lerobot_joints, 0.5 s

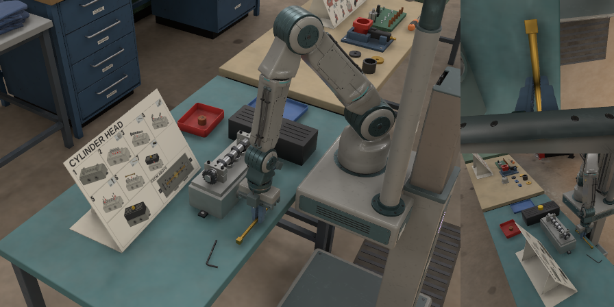R joints -49 33 8 136 -24 11 -10, 256 293 20, 0 0 -100, -100 1 0, 9. Torso joints 553. Camera -289 1296 1144, 43 -66 -61, -84 -54 0
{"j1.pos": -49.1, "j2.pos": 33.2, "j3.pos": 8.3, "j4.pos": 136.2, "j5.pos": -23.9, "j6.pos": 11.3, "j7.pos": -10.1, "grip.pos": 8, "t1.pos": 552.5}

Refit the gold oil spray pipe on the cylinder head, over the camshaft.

{"j1.pos": -43.5, "j2.pos": 26.8, "j3.pos": 14.0, "j4.pos": 137.1, "j5.pos": -21.5, "j6.pos": 17.3, "j7.pos": -13.0, "grip.pos": 0, "t1.pos": 552.6}
